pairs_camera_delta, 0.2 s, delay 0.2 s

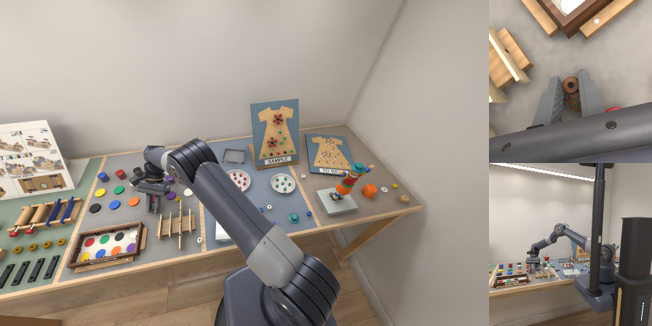R -365 187 752, -13 97 18, -98 -16 13, 20. Base. Camera 700, 0 -67 -74

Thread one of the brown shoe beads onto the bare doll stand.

position x=+13 y=-24 z=-31 rotation rx=+4.5 ry=-7.4 rz=-1.9 grip=-9 | base forward=+0 left=+0 turn_left=+0.0
